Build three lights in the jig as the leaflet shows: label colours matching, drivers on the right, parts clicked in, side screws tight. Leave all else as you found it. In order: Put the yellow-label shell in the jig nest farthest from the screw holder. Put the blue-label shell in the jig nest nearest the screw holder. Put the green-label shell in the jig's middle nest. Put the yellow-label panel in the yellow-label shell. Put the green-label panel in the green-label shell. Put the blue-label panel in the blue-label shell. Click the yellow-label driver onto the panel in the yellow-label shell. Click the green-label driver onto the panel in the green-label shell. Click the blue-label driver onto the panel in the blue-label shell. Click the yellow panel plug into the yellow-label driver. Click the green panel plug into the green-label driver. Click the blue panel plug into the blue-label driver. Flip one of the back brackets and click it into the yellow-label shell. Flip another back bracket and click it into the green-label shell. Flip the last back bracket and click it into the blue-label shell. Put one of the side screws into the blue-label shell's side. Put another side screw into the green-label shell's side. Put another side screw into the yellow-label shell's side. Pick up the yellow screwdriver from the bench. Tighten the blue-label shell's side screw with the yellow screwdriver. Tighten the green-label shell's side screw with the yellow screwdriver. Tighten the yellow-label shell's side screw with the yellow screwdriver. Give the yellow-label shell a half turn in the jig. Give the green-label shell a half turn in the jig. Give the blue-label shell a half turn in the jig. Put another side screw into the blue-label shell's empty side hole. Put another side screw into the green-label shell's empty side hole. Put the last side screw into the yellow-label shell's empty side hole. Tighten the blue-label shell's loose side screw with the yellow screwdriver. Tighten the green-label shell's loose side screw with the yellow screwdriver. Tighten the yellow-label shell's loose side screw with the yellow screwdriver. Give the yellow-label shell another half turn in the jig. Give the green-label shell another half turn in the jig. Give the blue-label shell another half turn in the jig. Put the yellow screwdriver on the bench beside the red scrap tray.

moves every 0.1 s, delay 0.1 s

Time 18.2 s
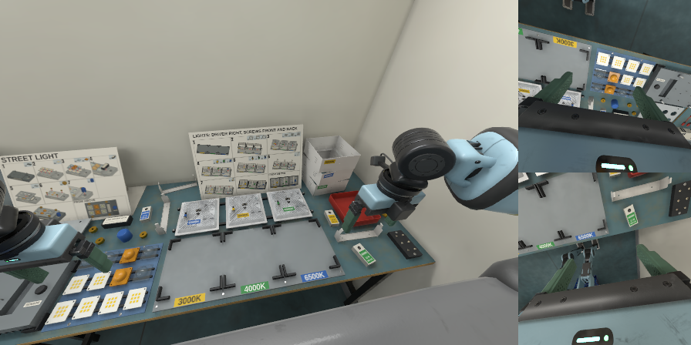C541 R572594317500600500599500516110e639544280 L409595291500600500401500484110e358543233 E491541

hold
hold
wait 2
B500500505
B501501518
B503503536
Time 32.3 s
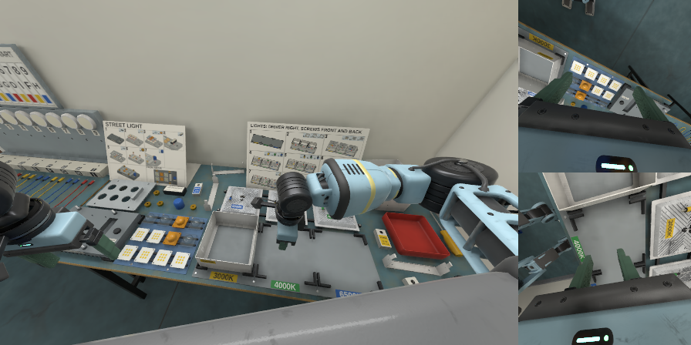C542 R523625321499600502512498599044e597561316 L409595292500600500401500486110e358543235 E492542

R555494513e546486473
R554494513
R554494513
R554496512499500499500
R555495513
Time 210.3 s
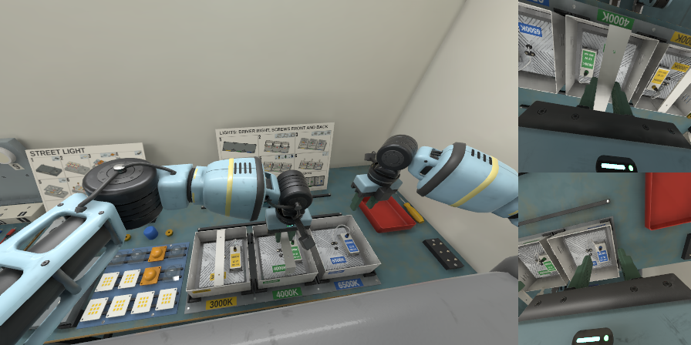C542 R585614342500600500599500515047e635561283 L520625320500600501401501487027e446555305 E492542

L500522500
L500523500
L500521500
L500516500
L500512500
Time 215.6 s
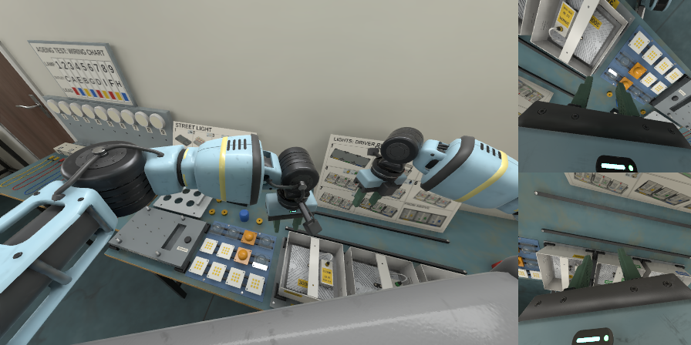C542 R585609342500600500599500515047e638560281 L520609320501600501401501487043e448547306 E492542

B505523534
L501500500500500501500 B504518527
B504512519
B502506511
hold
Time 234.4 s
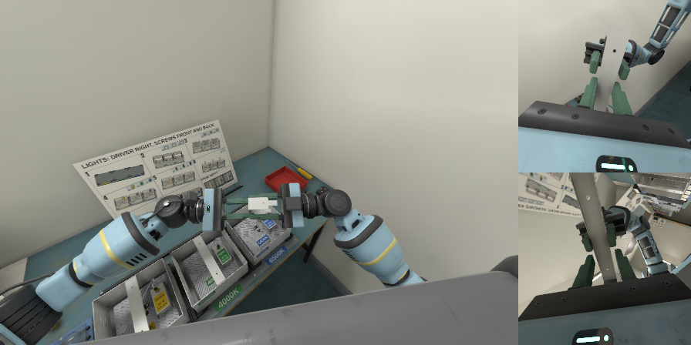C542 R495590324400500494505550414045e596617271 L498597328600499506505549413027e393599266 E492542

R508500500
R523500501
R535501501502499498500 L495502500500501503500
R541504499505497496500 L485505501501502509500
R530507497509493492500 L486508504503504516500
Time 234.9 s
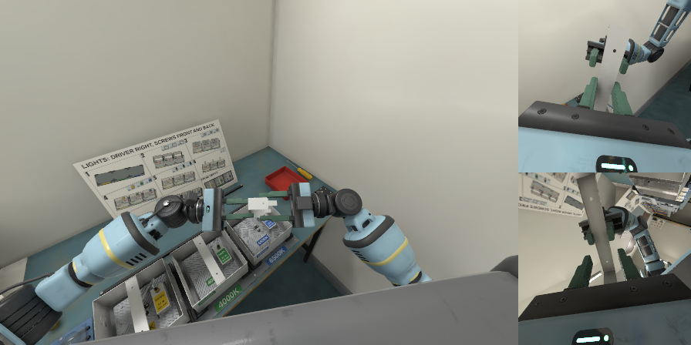C542 R503590324400501494506551414047e602615268 L497597328600501505504549413027e393598266 E492542

R508511494514489487500 L498512506504505524500
R495515493518486484500 L508514509505506530500
R495517494520486483500 L509514510505507531500
R500519496519486482500 L508514510505507531500
R506520498519487481500 L507514509505506531500
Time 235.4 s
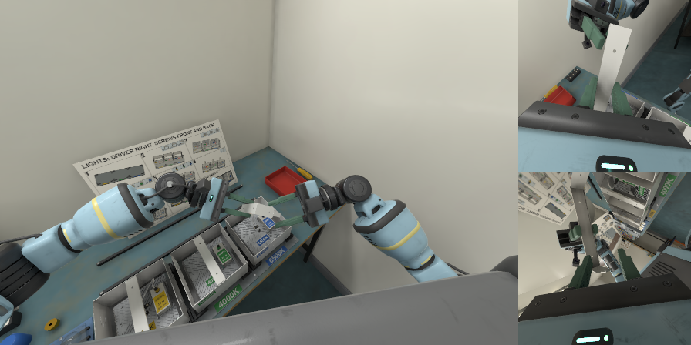C542 R509598321408532477539568438047e607606279 L496604332587548496469549419027e393575284 E492542

R512520502518487481500 L506513509506506531500
R517520506518487481500 L505512510506506531500e534458532
R522518509518487480500 L504512512505505532500
R527517511517488479500 L503512513506505532500
R534515513516488479500 L502511513506505532500
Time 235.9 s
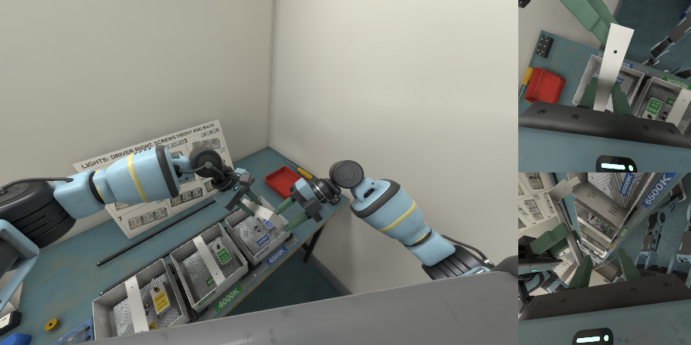C542 R517608323430566474571564471047e609598288 L499610336552585494439532428027e407558298 E492542

R541512516516488478500 L501511513506505532500
R546509520515489477500 L504511510505505527500
R549506522514491477500 L504516506503504518500
R551502522513492477500 L502515503501503510500
R551497521511493478500e516471505
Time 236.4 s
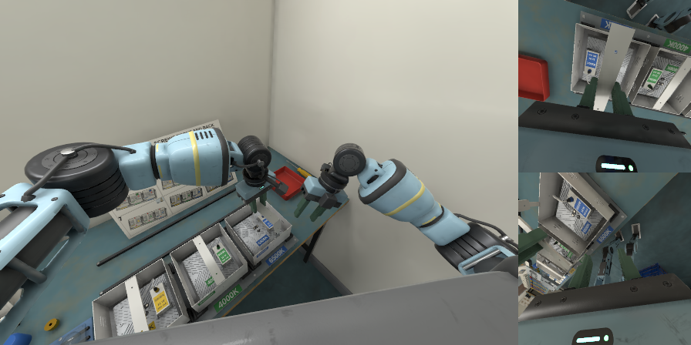C542 R542614334472595489596529505047e615584295 L500618343501600500423501436027e435548306 E492542

R546495518508495481500e517469504 L500501499
R538495514506496485500e514473502
R525497508504497490500e509483500
R511497504e503492500
hold
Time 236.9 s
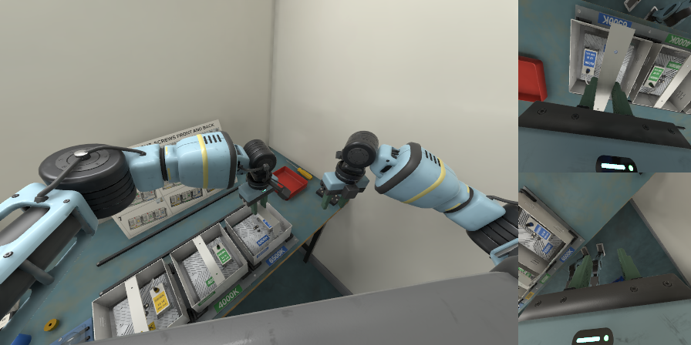C542 R561612342499600500599501515047e622573295 L501619342500600500423500436027e435548306 E492542

hold
hold
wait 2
R499501499
hold
R499500500
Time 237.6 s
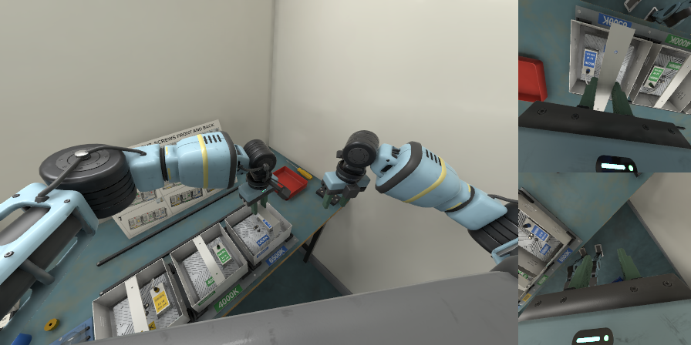C542 R562612342499600500599501515047e622573295 L501619342500600500423500436027e435548306 E492542

hold
hold
L499505501503500503500
L497509502505499505500
L497510502506499506500
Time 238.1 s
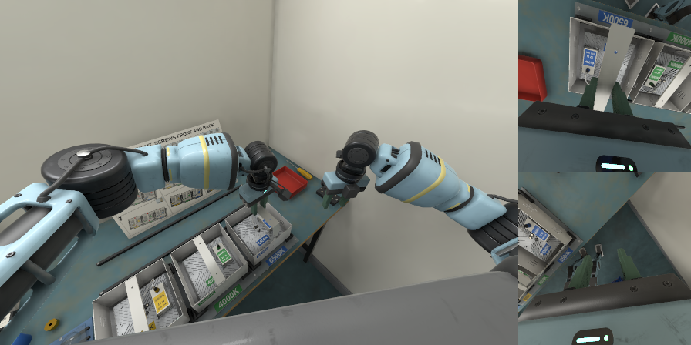C542 R562612342499600500599501515047e622573296 L500620343497600503423499436027e436548306 E492542

L497510502505499505500
L499512501503500503500
L500515501
L500519500
L499521500
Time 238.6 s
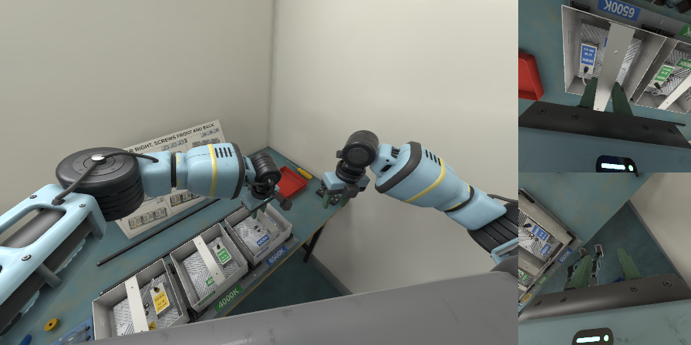C542 R562612342499600500599501515047e622573296 L500627343491599508423498436027e439550306 E492542

L500522500
L500523500
L500519500
L500514500
L500510500
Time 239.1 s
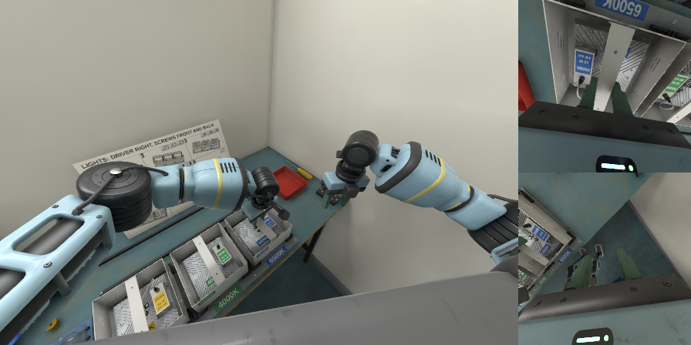C542 R562612342499600500599501515047e622573296 L499638343491599508423498436027e441557305 E492542

L500509500
L500505500
L500502500
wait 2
L500506500
L500509500
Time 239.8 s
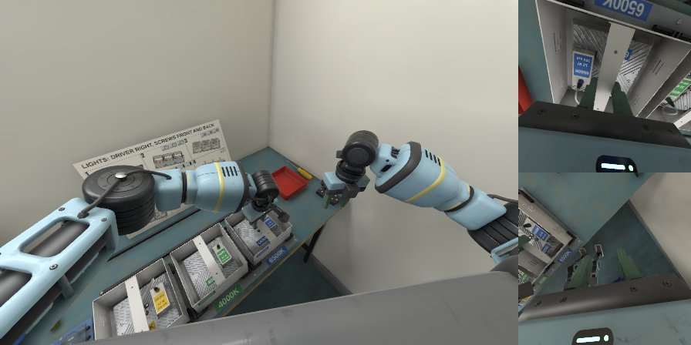C542 R562612342499600500599501515047e622573296 L499641344491599508423498436027e441559305 E492542

L500509500
hold
L500505500
L500502500
L500501500
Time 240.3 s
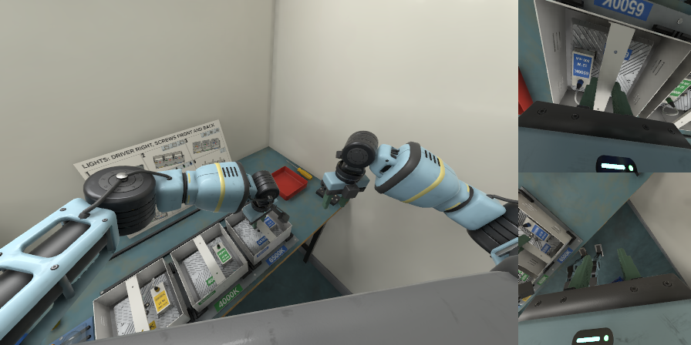C542 R562612342499600500599501515047e622573296 L499641344491599509423498436027e442559305 E492542

hold
hold
hold
hold
L500501500500499500516
hold
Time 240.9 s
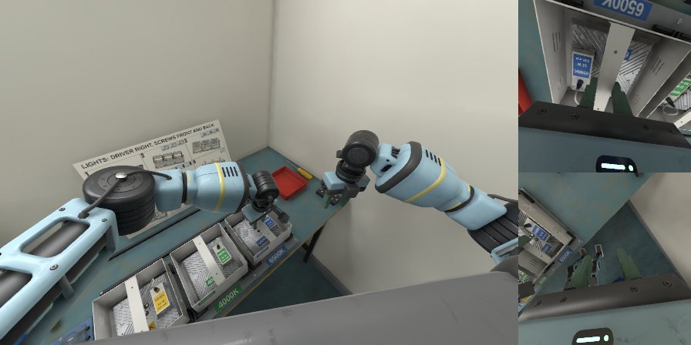C542 R562612342499600500599501515047e622573296 L499641343491599508423498436027e442559305 E492542

hold
hold
hold
hold
L500497500
L500485500
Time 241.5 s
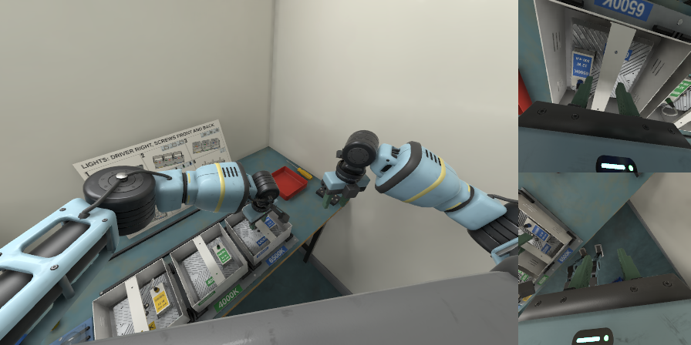C542 R562612342499600500599501515047e622573296 L499642343491599508424498435043e442559305 E492542

L500472500
L500468500
L501473500
L500484500
hold
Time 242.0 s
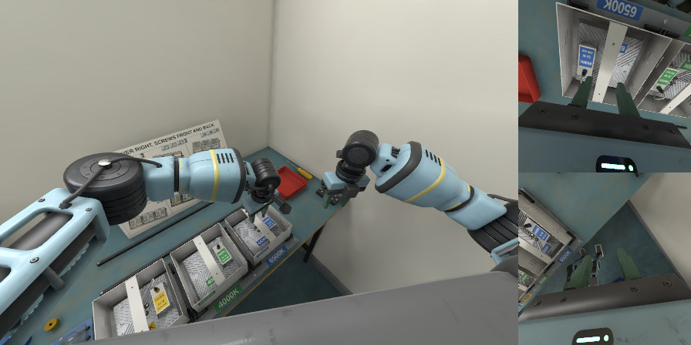C542 R562612342499600500599501515047e622573296 L499629343491599508424498435043e439552306 E492542

hold
hold
hold
B498499505
B494498515
B489496526
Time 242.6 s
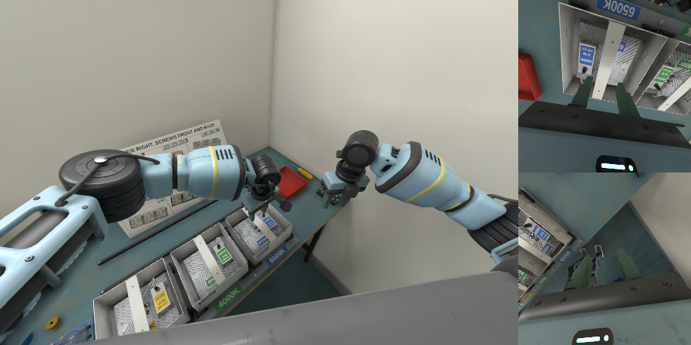C542 R562612342499600500599501515047e622573295 L499628343491599508424498435043e439551305 E492542

B485493536
B481491546
B477490554
B475489561
B472488568
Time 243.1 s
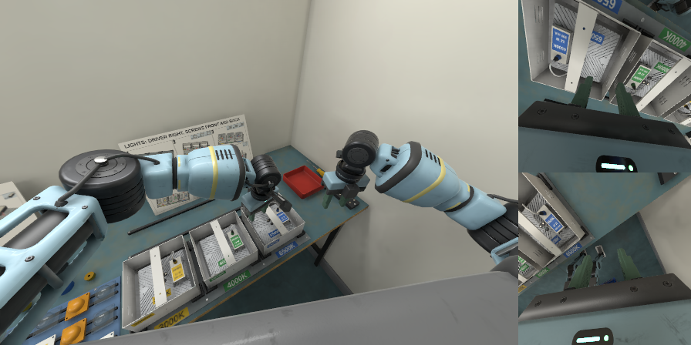C542 R562612342499600500599501515047e622573294 L499628343491599508424498435043e440551308 E492542

B470486573
B469485577
B468485579
B468485580
B468485579
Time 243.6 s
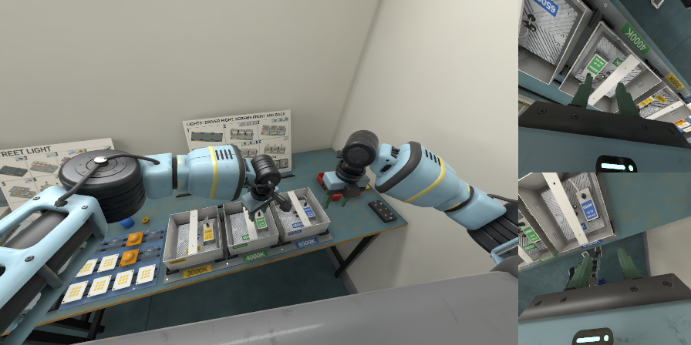C542 R562612342499600500599501515047e622573296 L499628343491599508424498435043e439551306 E492542

B469485576
B470486572
B472487568
B475489562
B478490554
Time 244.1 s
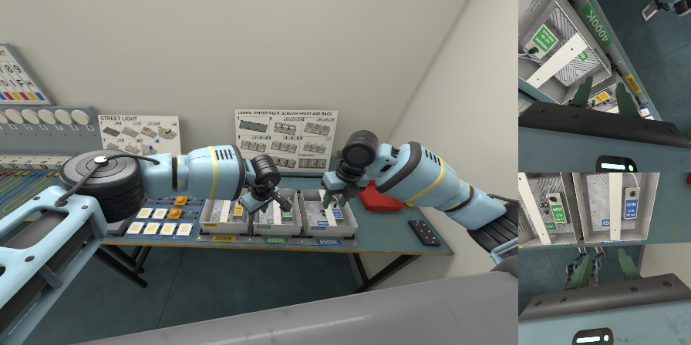C542 R562612342499600500599501515047e621573296 L499628344491599508424498435043e439551306 E492542

B482492545
B486494536
B490495526
B493497515
hold
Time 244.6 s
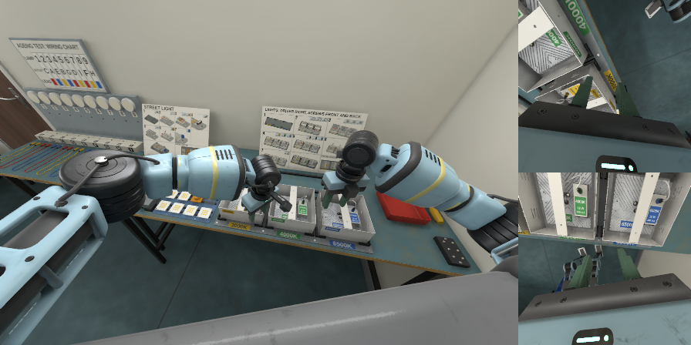C542 R562612342499600500599501515047e621573296 L499628343491599508424498435043e439551306 E492542

hold
hold
hold
hold
hold
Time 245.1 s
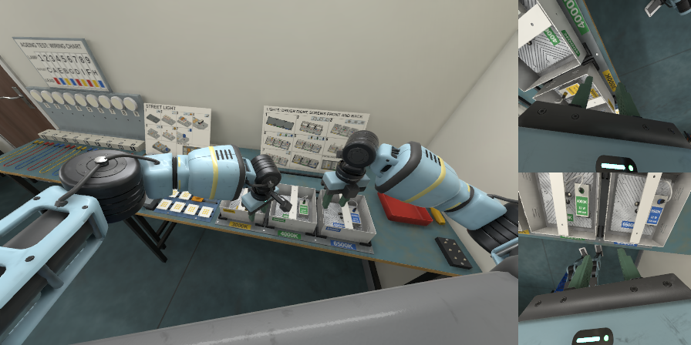C542 R562612342499600500599501515047e622573295 L499628343491599508424498435043e439551306 E492542

R515505497498500499469
R531511494495500498500
R543516491494500497500
R547518490493500497500
R550518489493500497500
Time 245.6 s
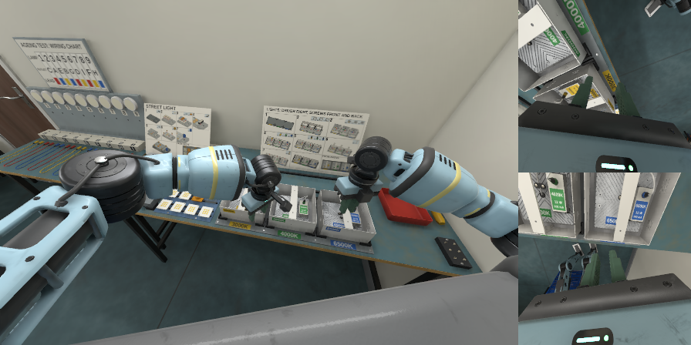C542 R576617339503600493599498515015e627571290 L499628343491599508424498435043e439551306 E492542

R550517490493500498500
R549516489494499500500
R549516489494498502500
R549516489496497503500
R549516489497497504500
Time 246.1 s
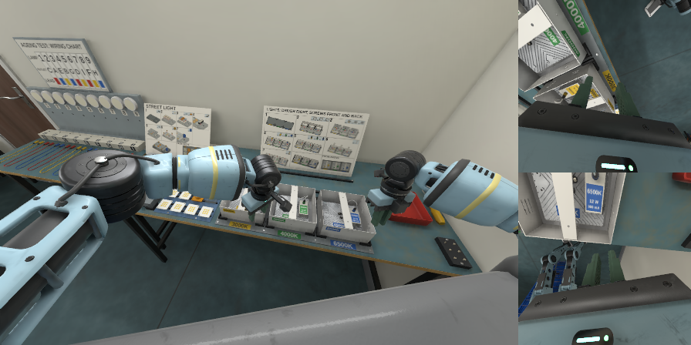C542 R602626333503598481599501517016e637566278 L499628343491599508424498435043e439551306 E492542

R548515489499497504500
R548515490500498504500
R549515491502498504500
R549516491503498504500
R549515491504498502500
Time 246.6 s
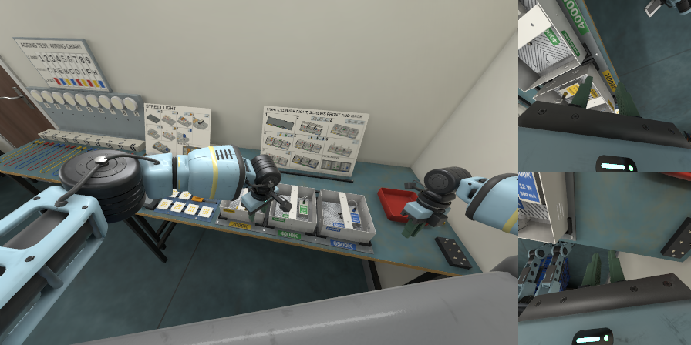C542 R632636327495598481597509522016e644557265 L499628343491599508424498435043e439551306 E492542

R549515491505497501500
R549516491506497500500
R549516491507497499500
R550515491508497498500
R549515491508497497500
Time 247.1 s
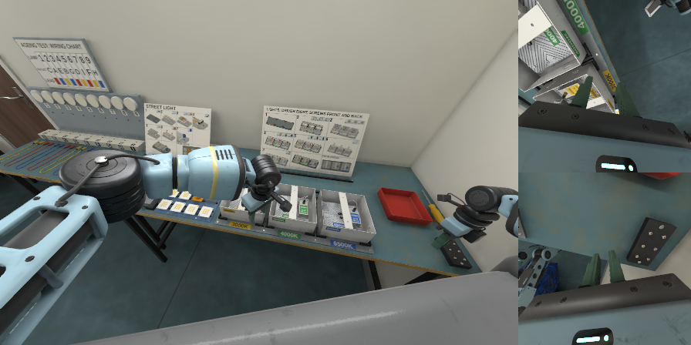C542 R656643323495599491596507528016e646553261 L499628343491599508424498435043e439551306 E492542

R541512492507497496500
R531509495505497497500
R517505498503498498500
hold
hold
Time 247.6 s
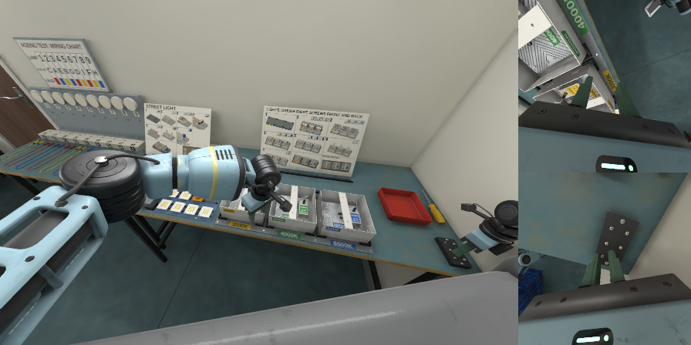C542 R673648320500600500595500533016e646553260 L499628343491599508424498435043e439551306 E492542

hold
hold
R498506495
R496512491500501500500
R497512493
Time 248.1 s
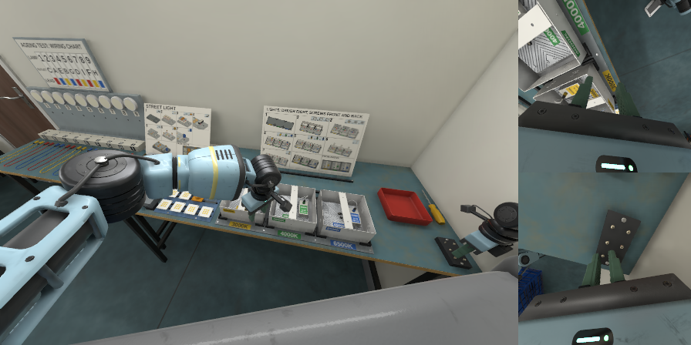C542 R672650318500600500595500532016e646553259 L499628343491599508424498435043e439551306 E492542

R499509498
R499506500
hold
hold
R501500499500500500485
hold
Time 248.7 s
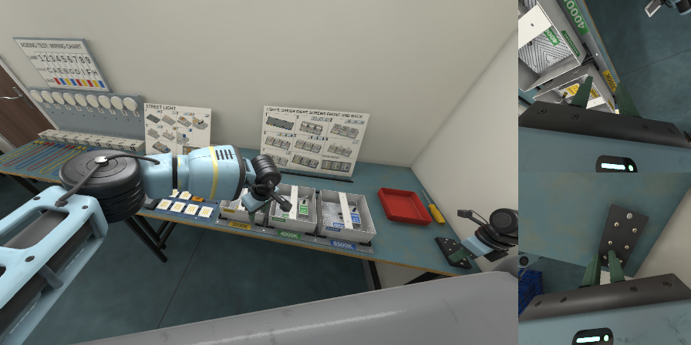C542 R671653317500600500595500532016e646554259 L499628343491599508424498435043e439551306 E492542

R500500500
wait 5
R500499501
hold
hold
hold
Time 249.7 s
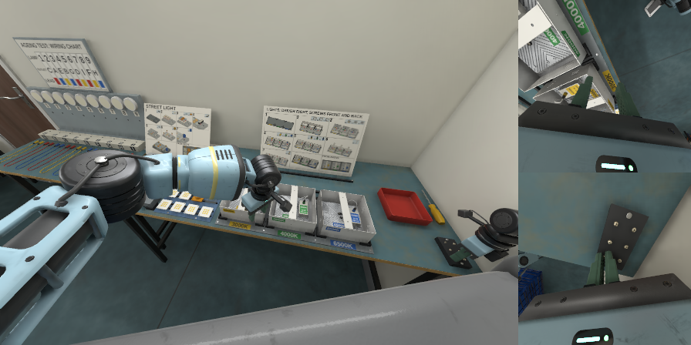C542 R672653317500600500595500532005e646554260 L499628343491599508424498435043e439551306 E492542

R500492501
R500484501
R500481500
R498486498498499500500
R489496488492491498500
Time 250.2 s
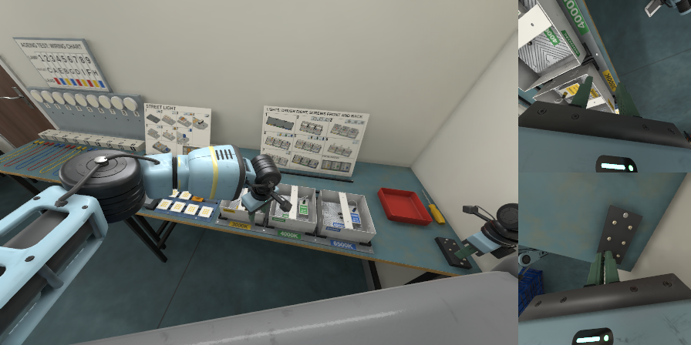C542 R672647317500600500595500532005e647550258 L499628343491599508424498435043e439551306 E492542

R479507476486483496500
R471513467480477495500
R466514462476473494500
R465514461475471493500
R465513464476470491500
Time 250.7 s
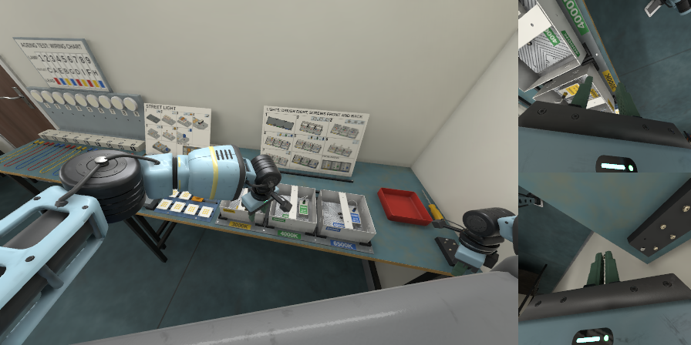C542 R658652302515594470576508564005e647551258 L499628343491599508424498435043e439551306 E492542

R467507476481466486500
R467500491487461482500e494524510
R469493508496459479500
R469487522505459478500
R467485529513462480500
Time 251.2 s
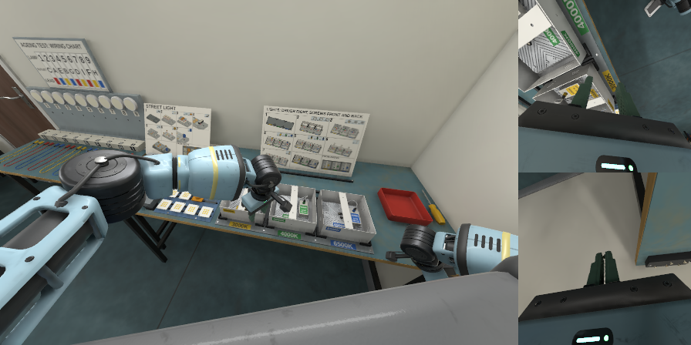C542 R638651298568572484515508599005e643565263 L499628343491599508424498435043e439551306 E492542

R463484533519464482500
R459484534524467485500
R455485535528469488500
R450488534530469492500
R448492532529470494500
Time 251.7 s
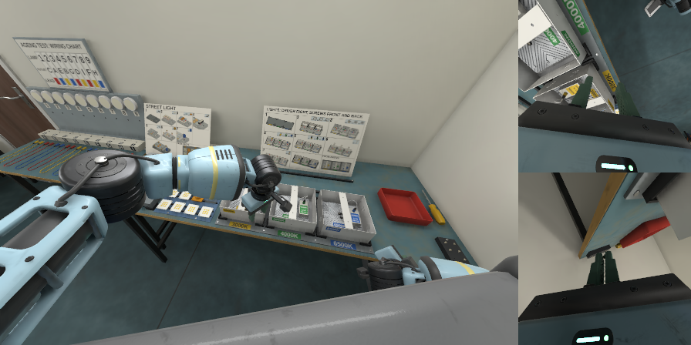C542 R617643315574546549459472587005e639576265 L499628343491599508424498435043e439551306 E492542

R450497526526471496500
R453503522522473496500e485522505
R457508517517475496500e485519507
R461510513514477495500
R465512509511479495500
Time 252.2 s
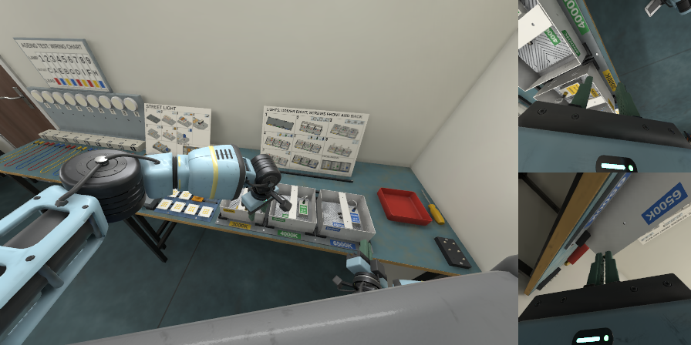C542 R591644327539512591424449540005e631589268 L499628344491599508424498435043e439551306 E492542

R470510508509482496500
R482507505505489498500
R494503501501496499500
hold
hold
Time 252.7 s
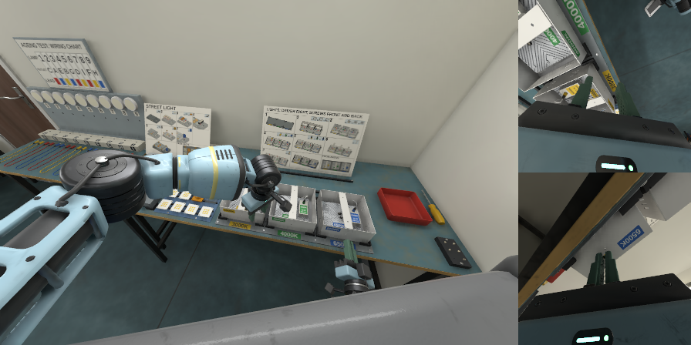C542 R581647329519500598415450517005e627595269 L499628344491599508424498435043e439551306 E492542

hold
hold
R501500508
R502500515
R502501513
R501501507500500500500
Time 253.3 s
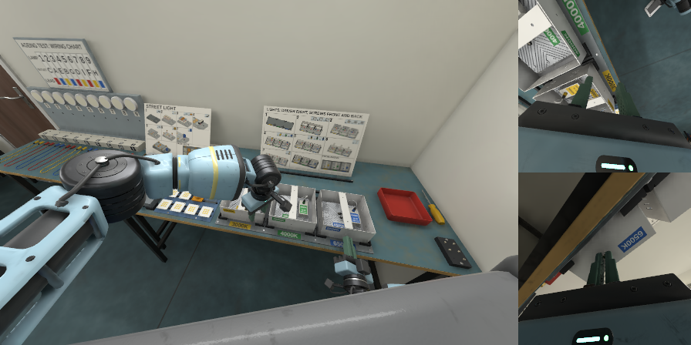C542 R582647333519500598415450517005e626594270 L499628344491599508424498435043e439551306 E492542

R501500505
R501499504
R501500504
R501500504
R501500504
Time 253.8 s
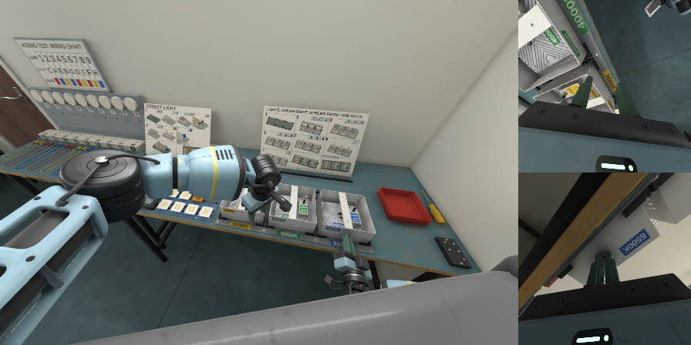C542 R582647336519500598415450517005e626594271 L499628344491599508424498435043e439551306 E492542

R502501504
hold
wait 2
R502501504505500523500
R502501503509500545500e501502497
R502501503511500554500
